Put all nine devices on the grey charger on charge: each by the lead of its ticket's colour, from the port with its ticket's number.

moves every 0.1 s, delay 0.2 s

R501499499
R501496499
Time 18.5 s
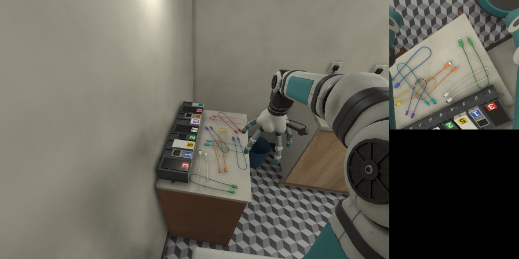C543 R562629367500600500401500512158t500410647i585472647m553573647r447573647l415472647e546536271

R501489499e500491499
R501482498e500482500
R501478498e500478500
R500479498e500479500
R500484499e500482501
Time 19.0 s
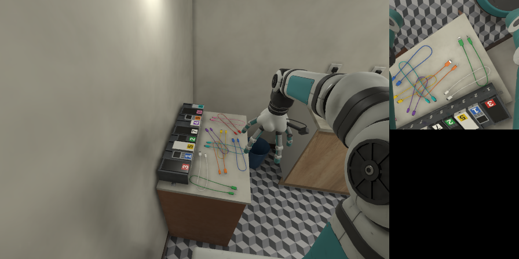C543 R562628367500600500401500512158t500410647i585472647m553573647r447573647l415472647e546536271

R501492499e500490501
hold
hold
hold
hold
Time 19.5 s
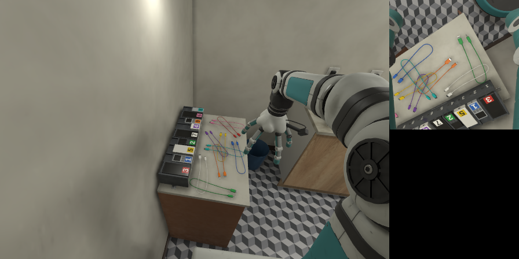C543 R562629367500600500401500512158t500410647i585472647m553573647r447573647l415472647e546536271

hold
B501497502
B504490507
B507483513
B511476519
B514469524
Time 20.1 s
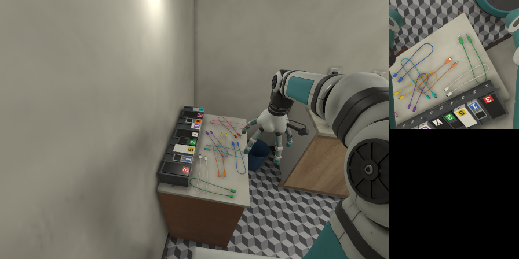C543 R562629367500600500401500512158t500410647i585472647m553573647r447573647l415472647e547536271

B516462529
B518457533
B521452537
B524448540
B526444543
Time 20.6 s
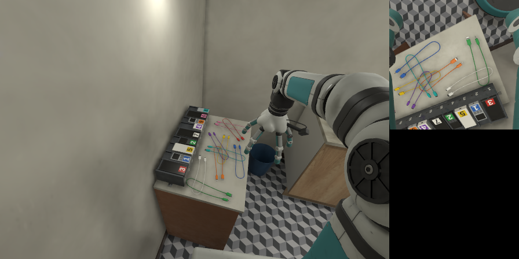C543 R562629367500600500401500512158t500410647i585472647m553573647r447573647l415472647e547536272

B527441546
B528438548
B529437549
B529436549
B529437549
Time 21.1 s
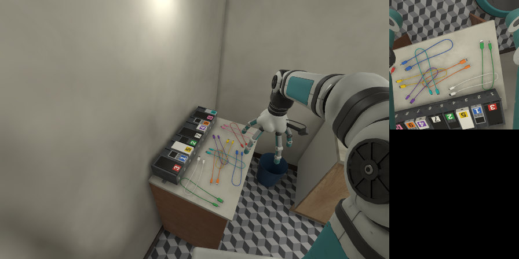C543 R562629367500600500401500512158t500410647i585472647m553573647r447573647l415472647e546536272

B529438549
B528440547
B526442545
B524445542
B522449539
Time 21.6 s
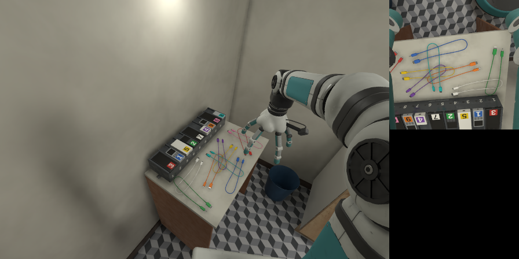C543 R562629367500600500401500512158t500410647i585472647m553573647r447573647l415472647e543536270

B520455535
B518460531
B515466527
B512472522
B509479516
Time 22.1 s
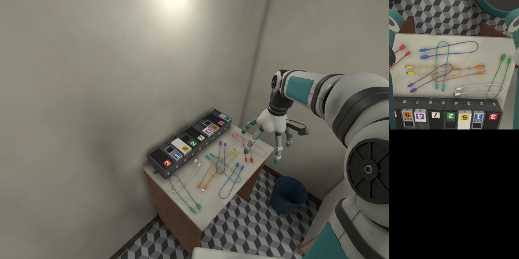C543 R562629367500600500401500512158t500410647i585472647m553573647r447573647l415472647e545536271

B506486511
B503494505
B502496504
B505491510
B511482521
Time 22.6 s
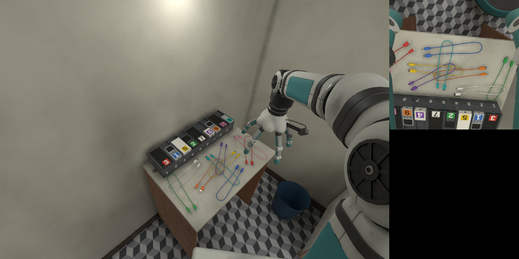C543 R562629367500600500401500512158t500410647i585472647m553573647r447573647l415472647e545536271

B517474531
B522466539
B527460547
B531455554
B534451559
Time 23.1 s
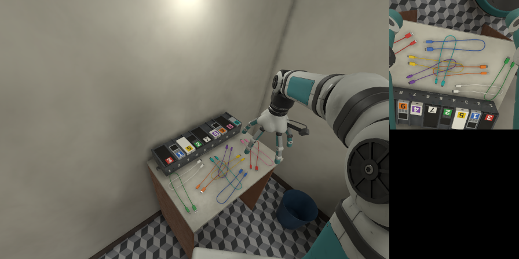C543 R563629367500600500401500513158t500410647i585472647m553573647r447573647l415472647e545536270

B536448563
B538446566
B538445567
B538446566
B537447564
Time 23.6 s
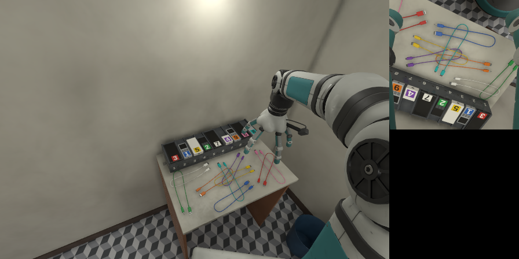C543 R562629367500600500401500512158t500410647i585472647m553573647r447573647l415472647e546536271

B535450561
B532454557
B528459551
B524464543
B519471534
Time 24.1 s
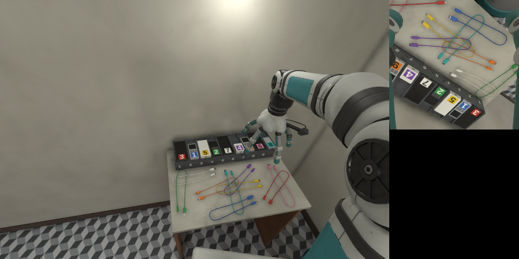C543 R562629367500600500401500512158t500410647i585472647m553573647r447573647l415472647e545536271

B514479525
B508487516
hold
hold
hold
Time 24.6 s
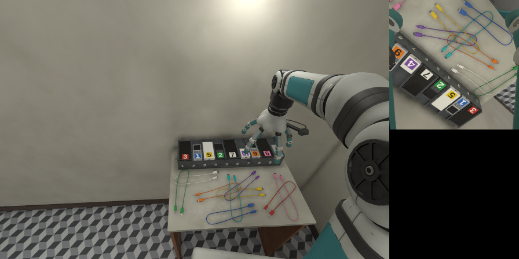C543 R561629367500600500401500512158t500410647i585472647m553573647r447573647l415472647e545536270

hold
hold
hold
hold
hold
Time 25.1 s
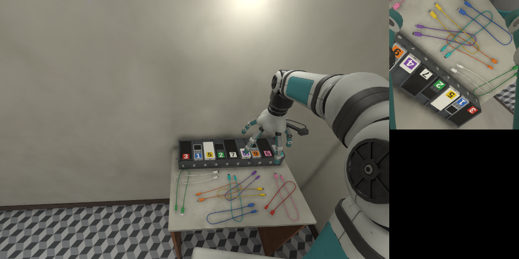C543 R562629367500600500401500512158t500410647i585472647m553573647r447573647l415472647e546536271

R498507503499498500500
R496517508499496500500
R493530514499493500500
R490539518499490501500
R489543520500488501500
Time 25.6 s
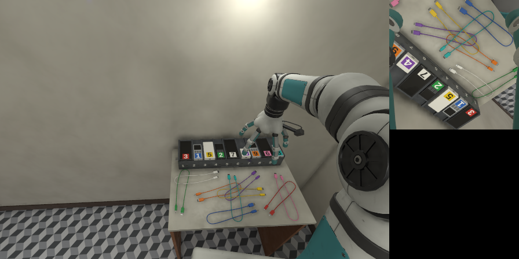C543 R560636371500600498400500506158t500410647i585472647m553573647r447573647l415472647e547538278

R489543520501487500500
R489542519502487500500
R490542519503487500500
R490542519503488500500
R490541518502490500500
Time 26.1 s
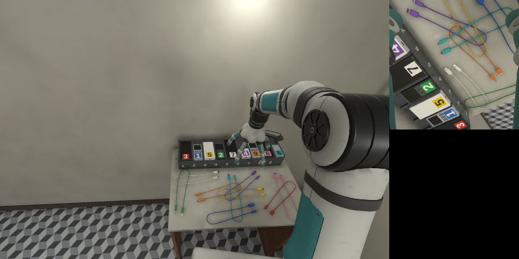C543 R554658381500600499401500485158t500410647i585472647m553573647r447573647l415472647e547543292

R493533513501493500500
R496522507500496500500
R499510502
hold
hold
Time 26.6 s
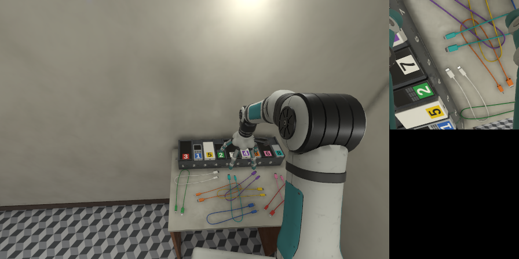C543 R550676389500600500404500471158t500410647i585472647m553573647r447573647l415472647e546552307

hold
hold
hold
R502498498
hold
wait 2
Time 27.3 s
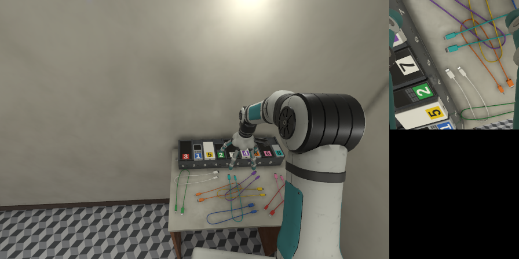C543 R550676389500600500404500471158t500410647i585472647m553573647r447573647l415472647e546552307

Rt500501500
Rt500517507i492503504m495493504r505493504l508504504
Rt500550510i475510509m484479509r517479509l524511509
Rt500580502i454519510m470460510r531461510l546520510
Rt500595479i453519506m469459506r532460506l547521506
Ri459516501m474465501r527466501l541517501
Rt500535481l524510498
